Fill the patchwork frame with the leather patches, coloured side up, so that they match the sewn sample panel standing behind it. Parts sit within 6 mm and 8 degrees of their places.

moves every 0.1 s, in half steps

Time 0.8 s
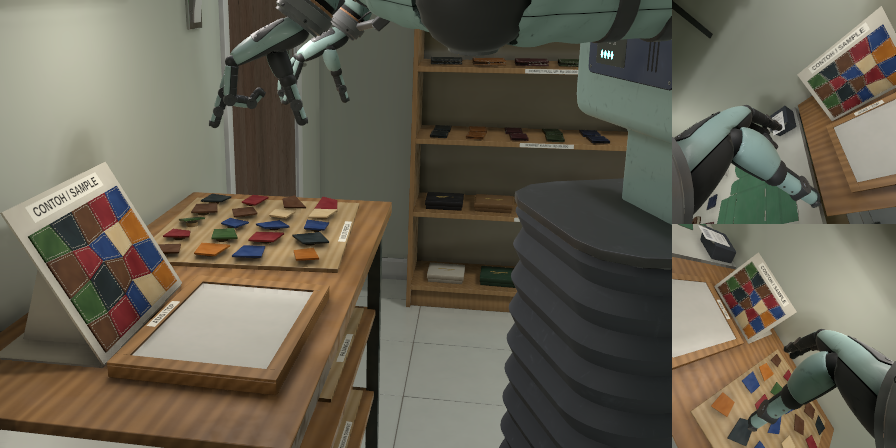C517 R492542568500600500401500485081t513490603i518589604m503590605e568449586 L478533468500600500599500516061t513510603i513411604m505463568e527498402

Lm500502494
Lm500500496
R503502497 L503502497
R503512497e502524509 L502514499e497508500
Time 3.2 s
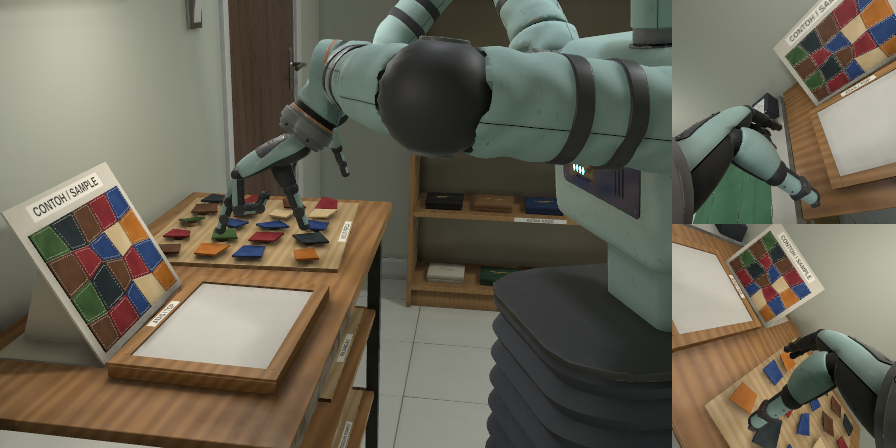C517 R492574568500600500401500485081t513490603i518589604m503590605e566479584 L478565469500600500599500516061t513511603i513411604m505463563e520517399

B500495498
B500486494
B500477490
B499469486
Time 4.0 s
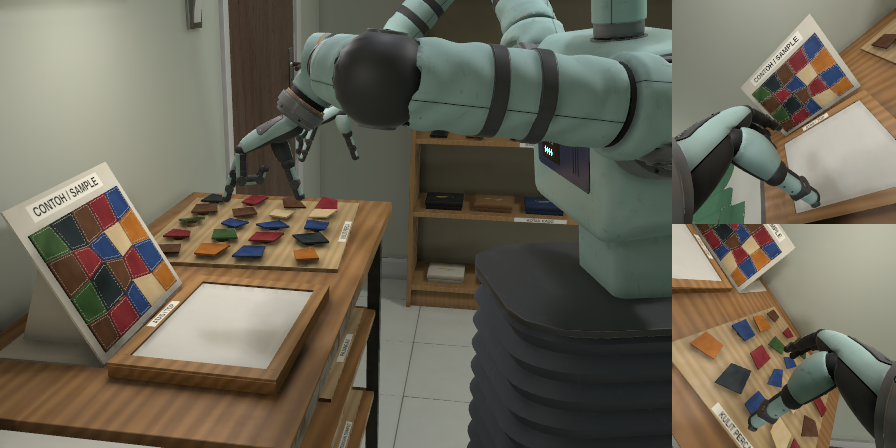C517 R498574605500600500400500494081t513490603i518589604m503590605e572479612 L475566508500600500600500507061t513511603i513411604m505463563e512517431

B498439473
B497436471
B497434470
B498433469
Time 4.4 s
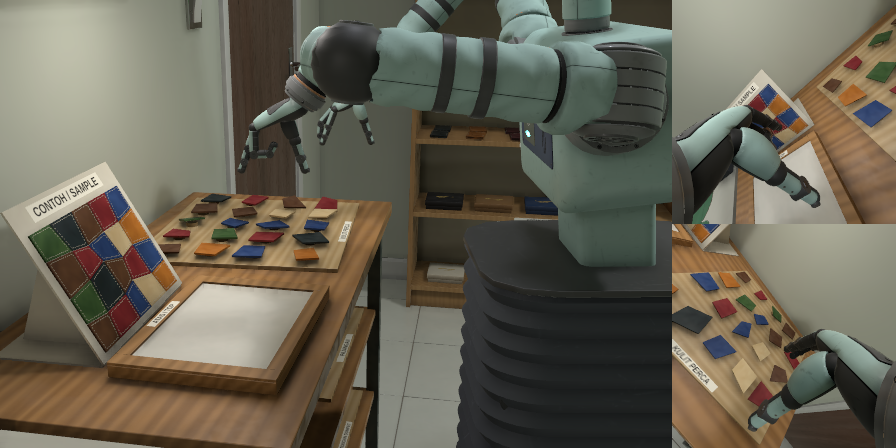C517 R507574644500600500400500503081t513490603i518589604m503590605e582479642 L476566549500600500600500497061t513511603i513411604m505463563e506517468

L503496497 B498433470
B497434471
B497438472
B498442473
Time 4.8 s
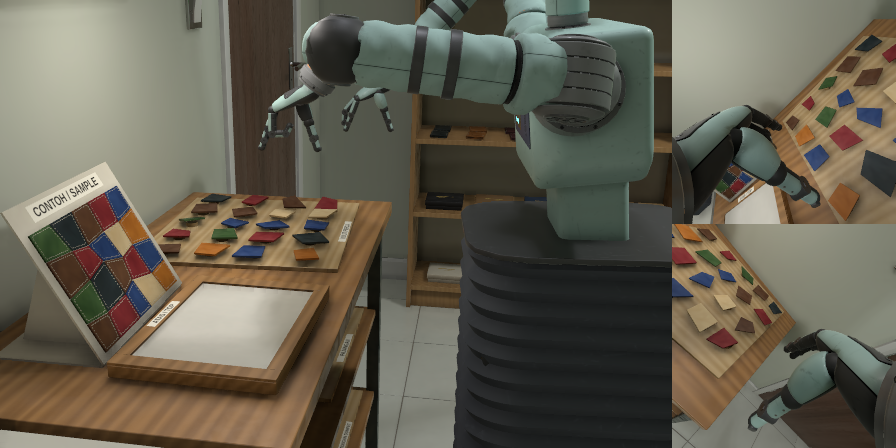C517 R520574681500600500401500512081t513490603i518589604m503590605e595479672 L480565589500600500599500488061t513511603i513411604m505463563e503517506

B499447476
B499452479
B499459481
B499467485
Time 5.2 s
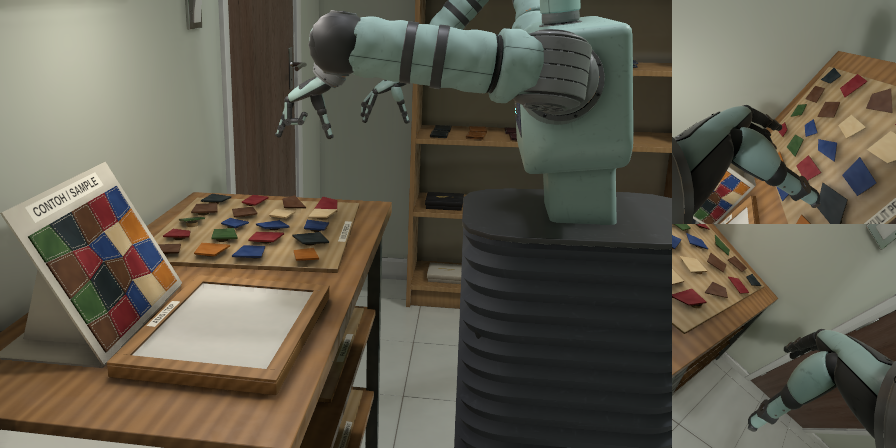C517 R531574706500600500402500518081t513490603i518589604m503590605e606479694 L485566616500600500598500482061t513511603i513411604m505463563e502517534

B499475489
B499483492
B500492496
hold
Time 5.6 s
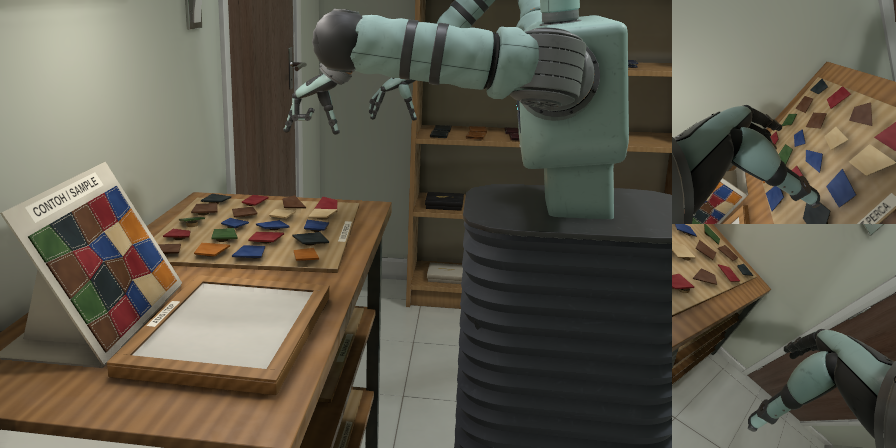C517 R535574713500600500402500520081t513490603i518589604m503590605e611479702 L488565625500600500598500480061t513511603i513411604m505463563e503517544

hold
hold
hold
hold
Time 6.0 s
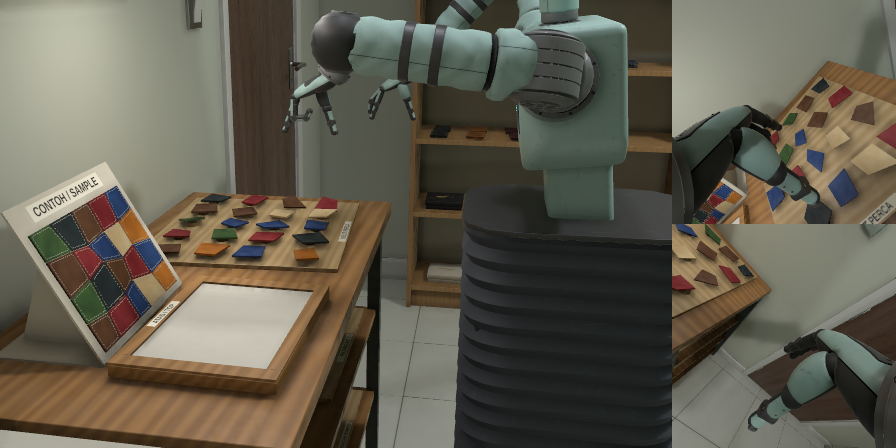C517 R535574712500600500402500520081t513490603i518589604m503590605e610479702 L487565624500600500598500480061t513511603i513411604m505463563e503517544

hold
hold
hold
hold
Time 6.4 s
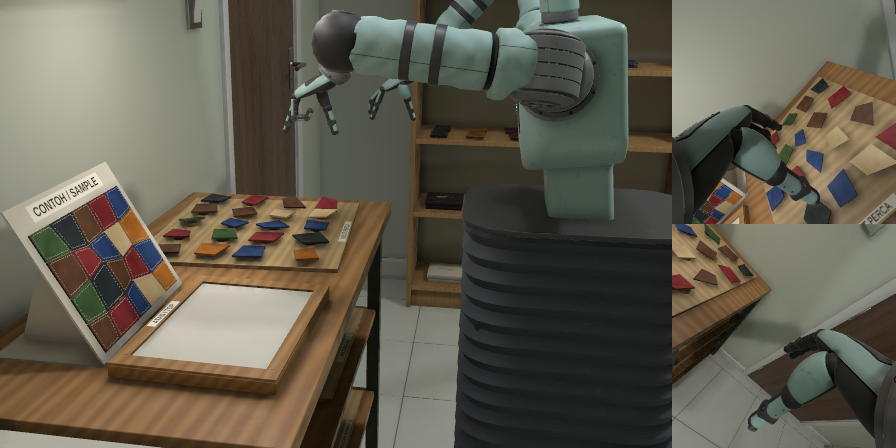C517 R535574712500600500402500520081t513490603i518589604m503590605e610479702 L487565624500600500598500480061t513511603i513411604m505463563e503517544

R502488490500504500500 L502502496500508500500t500499500i500501500
R503476485500512500500 L502510496500518500500t500495501i499504501
R504458473500520500500e528496493 L501520494500532500500i500505501
R503444463500528500500e537494488 L499530490500544500500t500494501i500506501
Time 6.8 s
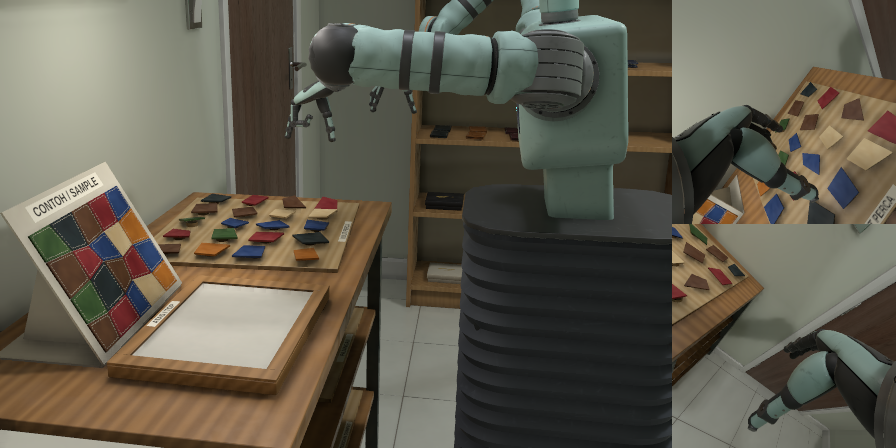C517 R535567708500600500405500531081t513490603i518589604m503590605e614477700 L487569624500600499593499462054t513506604i513415605m505463563e502522541

R503432453500534500500e534492485 L500538487501554502500t500489502i500512502m500500499
R501428452500536500500e530494486 L498542488503560500500t500497500i500503500
R502436459500530500500e518496490 L499544490502560499500t500492501i500508501
R503450469500524500500e508498494 L499544490500562500500t500483500i500516500m500500497
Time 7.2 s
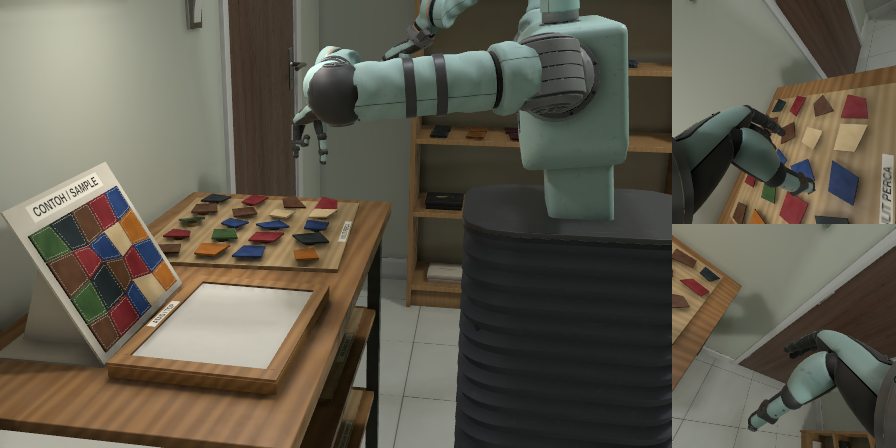C517 R535553699500600500416500554081t513490603i518589604m503590605e621476696 L487579621501600500567500425043t513499605i513424606m505463562e502535530

R502466480500516500500e502500499 L499544493501562502500t500502500i500497500m500500501
R503480487500510500500e500502503 L498544491501562502500t500506499i500493499m500500501
R502490493 L499544490500562500500
L499544490500562500500
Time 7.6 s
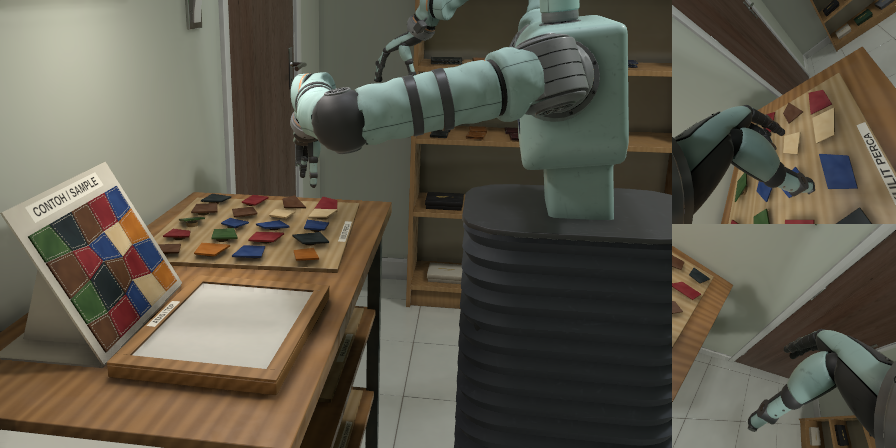C517 R535550697500600500420500560081t513490603i518589604m503590605e622475696 L486590620500600500525500403046t513501605i513421606m505463562e504544525

L499544490500562500500
R503496497 L499542490500562500500
L499536490501554502500
L501530494501542502500
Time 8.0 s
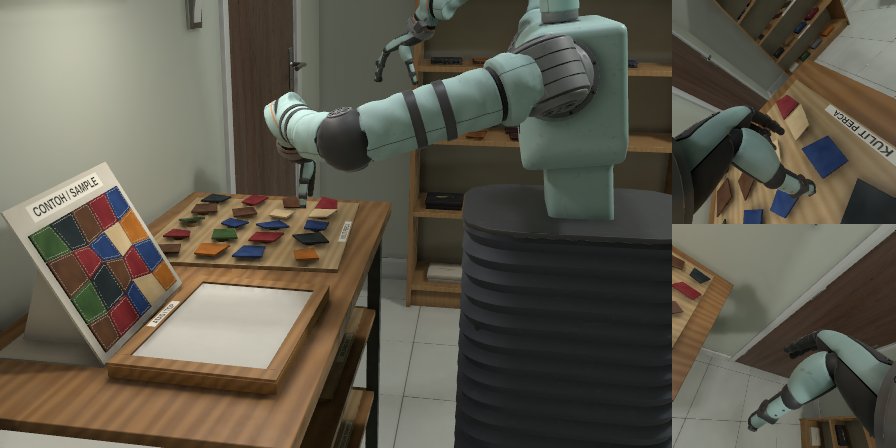C517 R535550697500600500420500559081t513490603i518589604m503590605e622475695 L486599618501600500482501402048t513502604i513420605m505463562e505551527

L501522494500530503500
L501512494498520501500
L502504496500512500500
L500502497
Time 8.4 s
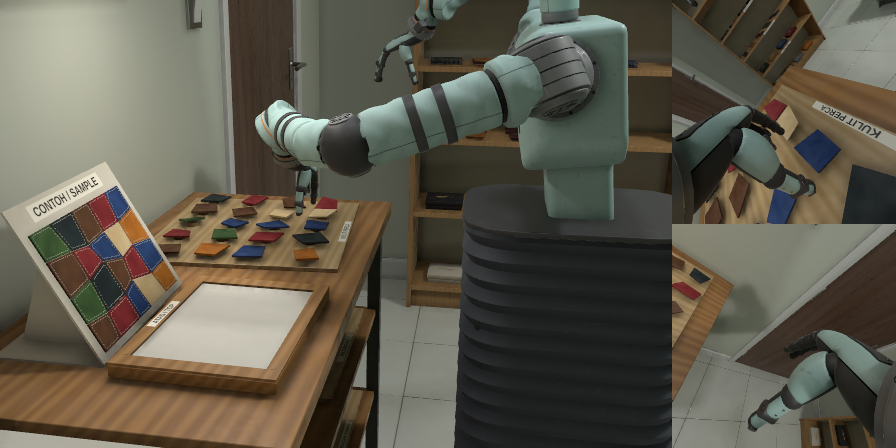C517 R535550697500600500420500559081t513490603i518589604m503590605e622475695 L486603618500600500469500405048t513502604i513420605m505463562e506554530

hold
hold
L503496497
hold
hold
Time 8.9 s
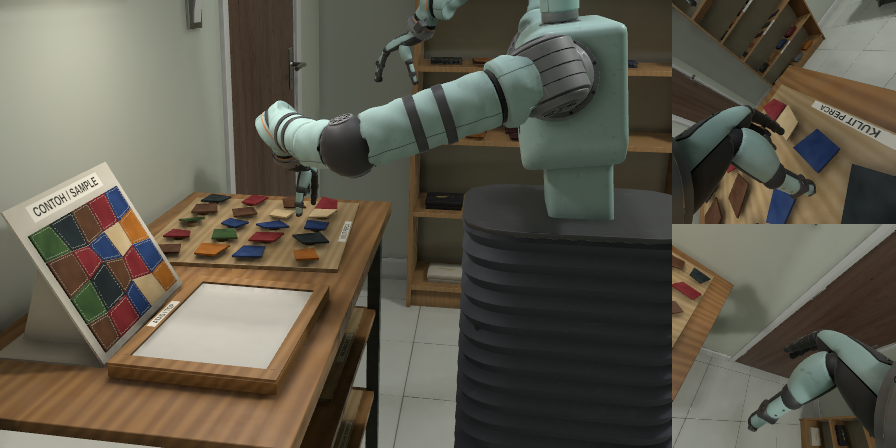C517 R535550697500600500420500559081t513490603i518589604m503590605e622475695 L486603618500600500469500405048t513502604i513420605m505463562e506554530

hold
R503496497
R505494496 L502494496
hold
R503494497 L503496497
hold
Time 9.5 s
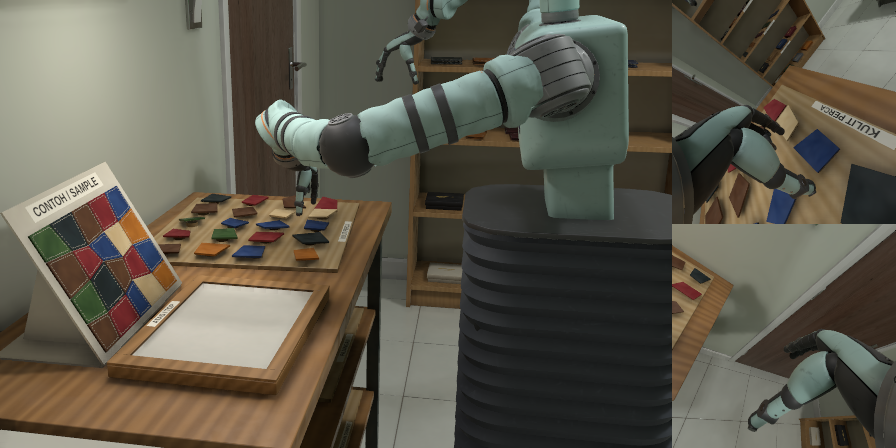C517 R536549697500600500420500559081t513490603i518589604m503590605e622475695 L486602618500600500469500405048t513502604i513420605m505463562e506554530

hold
L510518497500502500500t500495500i500504500
L519536497i500505500
L517536499t500495500i500505500
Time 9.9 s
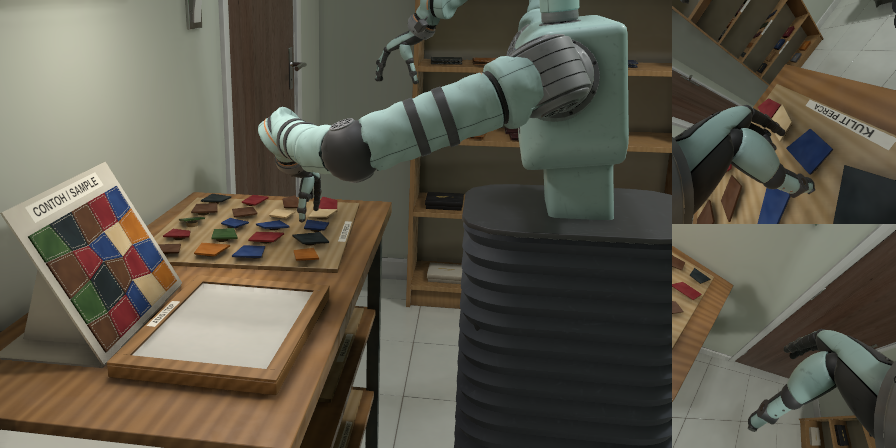C517 R536549697500600500420500559081t513490603i518589604m503590605e622475695 L488607618500600500468500405043t513499604i513423605m505463562e507557530

L512530498t500495500i500505500
L506518498t500496500i500505500
L503506497t500496500i500505500
Lt500496500i500505500
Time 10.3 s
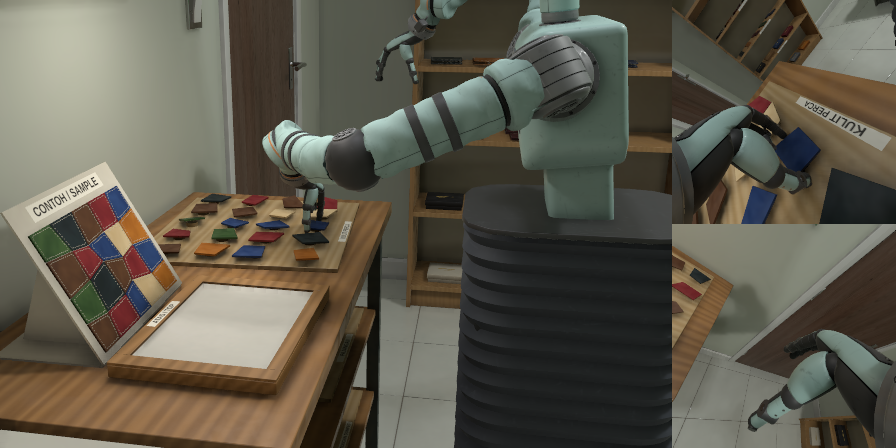C517 R536549697500600500420500559081t513490603i518589604m503590605e622475695 L489612618500600500468500405035t513494604i513429605m505463562e508559530

L500498497t500496500i500505500
L500498497i500505500
Lt500501500i500501500
Lt500496500i500504500m500500499
Lt500493500i500506500m500500497
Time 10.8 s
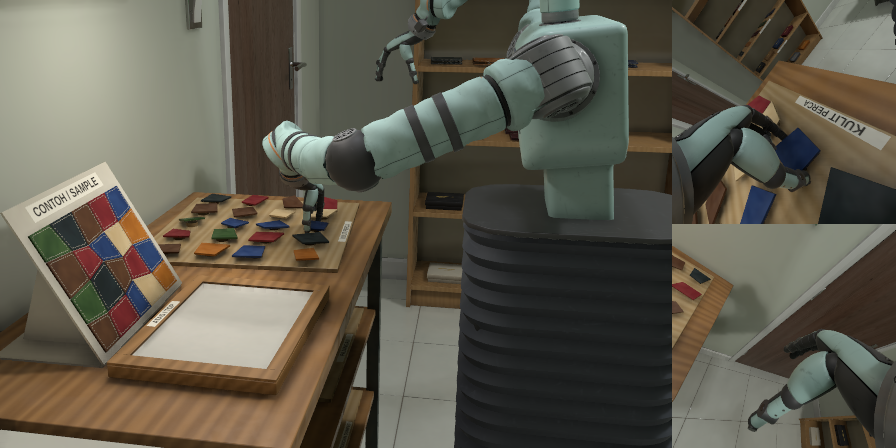C517 R536549697500600500420500559081t513490603i518589604m503590605e622475695 L489612618500600500468500405032t513492604i513433605m505463562e508560530

L502496499
L500482497t500492499i500507499m500500497
L499468493500494500500i501508499m500500497
L494460474500474503500
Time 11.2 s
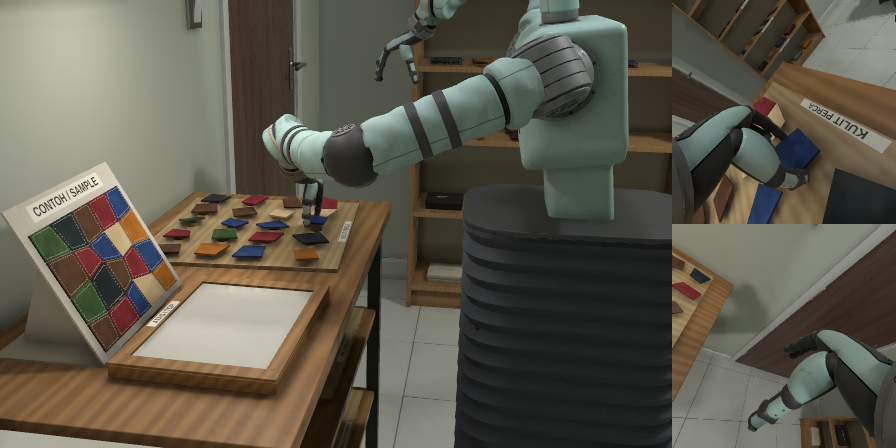C517 R536549697500600500420500559081t513490603i518589604m503590605e622475695 L488608617500600500473500404030t513491604i513433605m505463558e508558529

L484458453499454506500t500493500m500500497
L478464440501442507500
L476474434499436506500
L475480432499432506500m500500498
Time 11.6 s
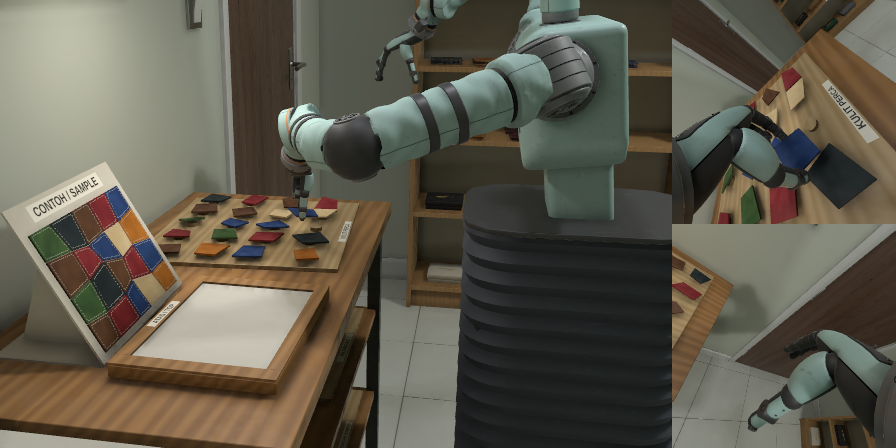C517 R536549697500600500420500559081t513490603i518589604m503590605e622475695 L483601603495600498518499402030t513491605i513434605m505463556e508551513

L475484435499432506500
L475488435498432504500
L473490434495432504500
L475490435495430504500
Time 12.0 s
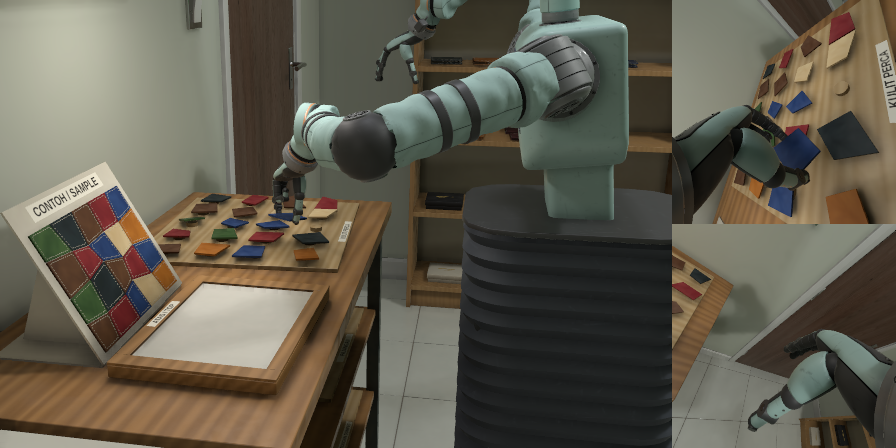C517 R536549697500600500420500559081t513490603i518589604m503590605e622475695 L477599588494600493565499424030t513491605i513434605m505463554e511548502

L473492437495430504500
L472494435493432504500
L473494434491432502500
L472496435493430501500
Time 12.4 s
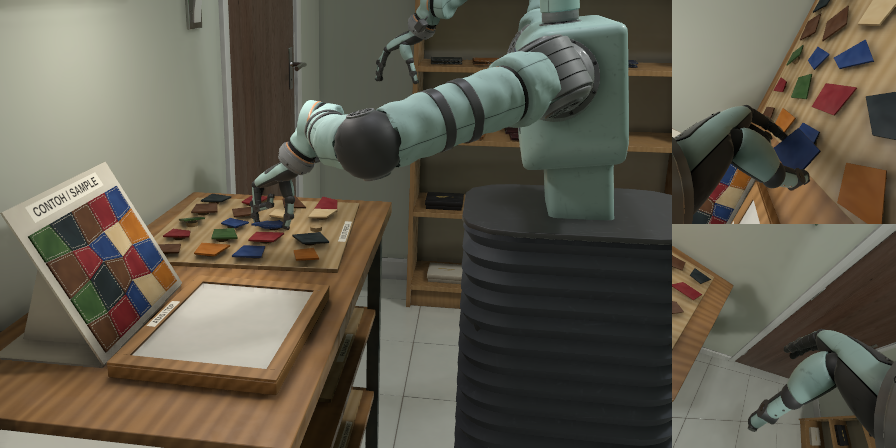C517 R536549697500600500420500559081t513490603i518589604m503590605e622475695 L470598574497599486595498468030t513491605i513434605m505463554e512547499

L472498435493430501500
L472498435492432499500
L472500435492432499500
L473502434492430496500
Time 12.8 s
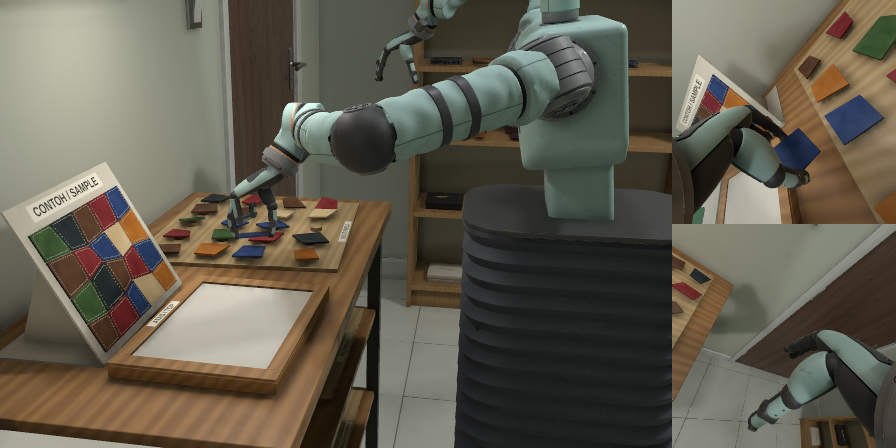C517 R536549697500600500420500559081t513490603i518589604m503590605e622475695 L464598559506598482598498521030t513491605i513434605m505463554e510546501

L473502434492430496500
L472504435493432495500
L472506435493432495500
L472508432493432495500
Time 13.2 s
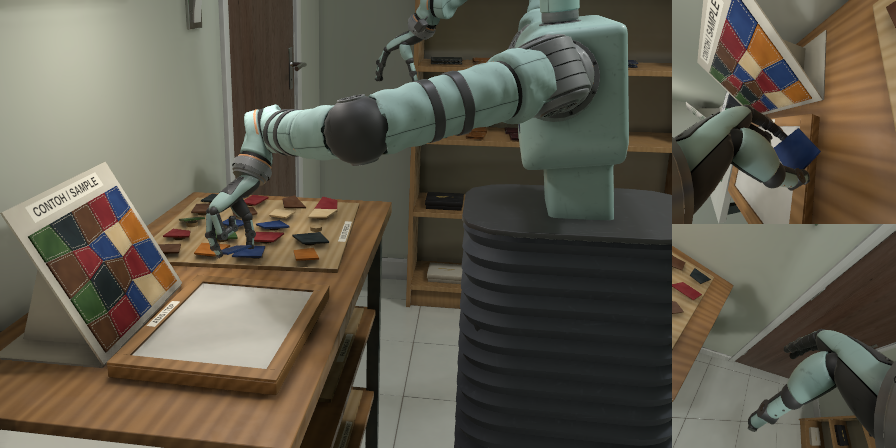C517 R536549697500600500420500559081t513490603i518589604m503590605e622475695 L458600544519597484574497567030t513491605i513434605m505463554e508543505

L473510434495432494500
L477512441498440494500
L480512451499452496500
L488514463497464497500
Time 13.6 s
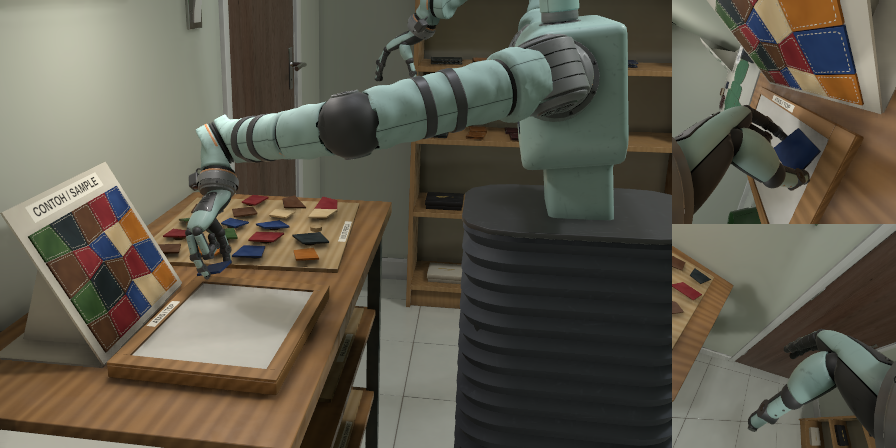C517 R536549697500600500420500559081t513490603i518589604m503590605e622475695 L452603532528596492539496592030t513491605i513434605m505463554e506542510

L492514475499476498500
L497512487500488500500
L501508494
hold
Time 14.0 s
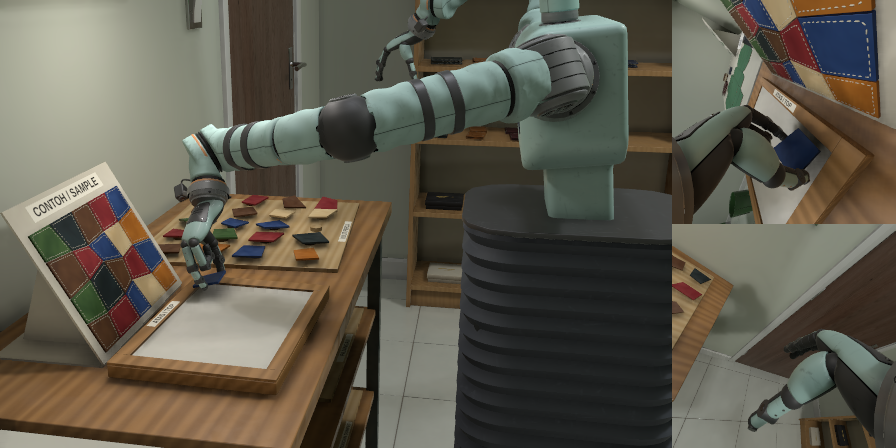C517 R536549697500600500420500559081t513490603i518589604m503590605e622475695 L452606530529595494531496595030t513491605i513434605m505463554e506544513

Lt501492499i500507499
hold
hold
hold
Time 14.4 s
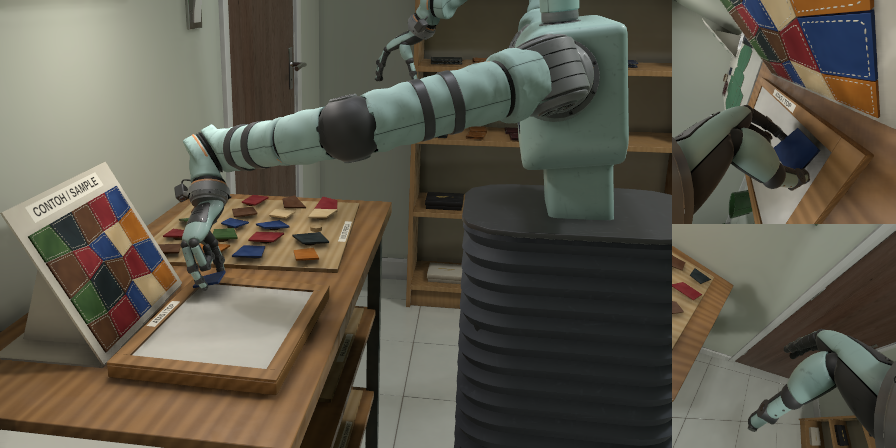C517 R536549697500600500420500559081t513490603i518589604m503590605e622475695 L452606530529595494531496595030t513491604i512433605m505463554e506544513

hold
hold
L503496500
hold
L503498500
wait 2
L501504502499500498500
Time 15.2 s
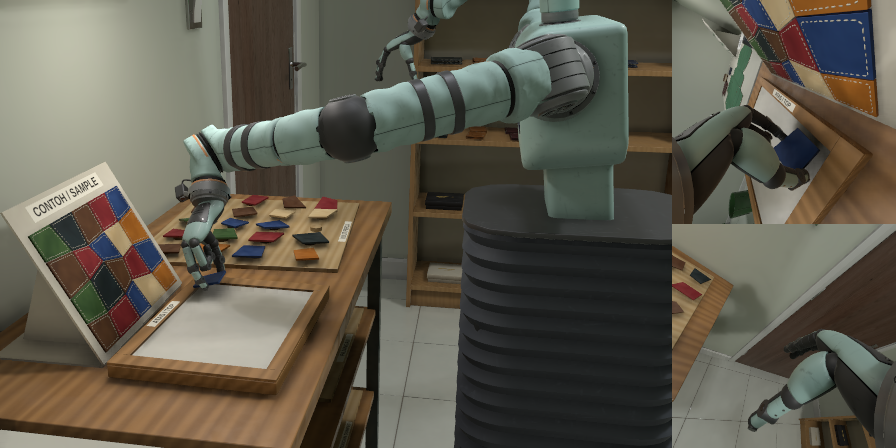C517 R536549697500600500420500559081t513490603i518589604m503590605e622475695 L452606530529595494531496595030t513491604i512433605m505463554e506544513

L503510503497502497500
L503510503
L501508502
L501504502
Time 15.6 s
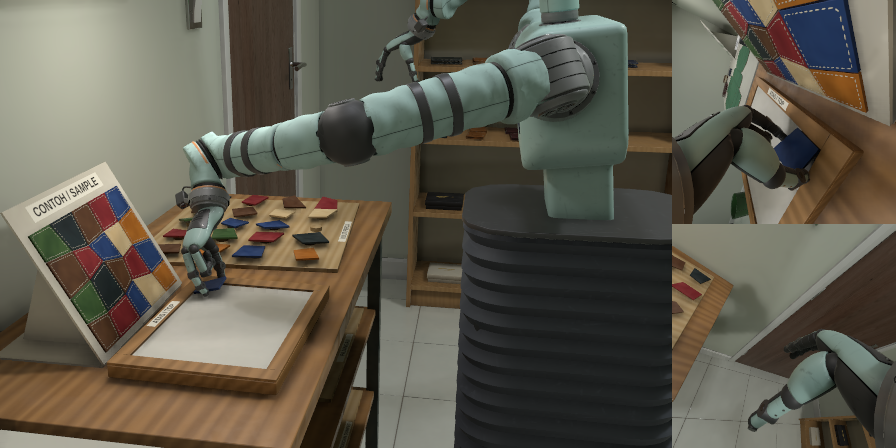C517 R536549697500600500420500559081t513490603i518589604m503590605e622475695 L452609531531595493532497595030t513490604i512433605m505463554e506546515

L501498504
hold
L500498500
L499498498
